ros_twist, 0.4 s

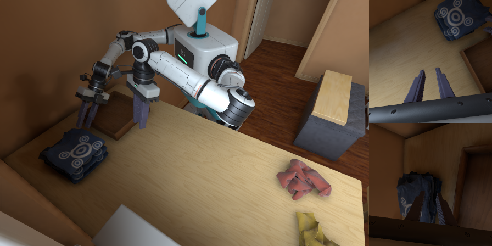R 670 56 82, 58 32 -74, -65 -36 -67, 32. L 454 274 201, 25 6 -97, 24 -97 1, 30. Base. Camera 518 787 690, -31 -64 -71, -90 43 0

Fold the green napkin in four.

right_twist: {linear: {x: -0.063, y: -0.032, z: 0.076}, angular: {x: -0.11, y: 0.07, z: 0.14}}
right_gripper: {position: 0.032}
left_twist: {linear: {x: 0.000, y: 0.000, z: 0.000}, angular: {x: 0.00, y: 0.00, z: 0.00}}
left_gripper: {position: 0.030}
cmd_vel: {linear: {x: 0.000, y: 0.000}, angular: {z: 0.000}}
